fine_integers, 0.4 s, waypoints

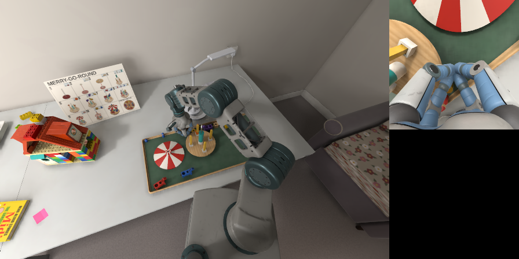R 494 298 781, -8 -16 -98, 94 31 -13, 0, tips 0 -9 159, 12 0 160, 0 10 159, -13 0 159. Base. Head 8 55. Camera 12 173 1526, 57 8 -82, 14 -99 0
49428,29784,78103,18050,25241,-2706,0,0,-862,15931,1212,0,15951,0,980,15887,-1254,0,15883,0,0,0,1402,9603

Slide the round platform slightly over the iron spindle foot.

49189,29339,78085,18051,25240,-2705,0,0,-282,15546,333,0,15466,0,208,15507,-479,0,15511,34,2,0,1399,9602
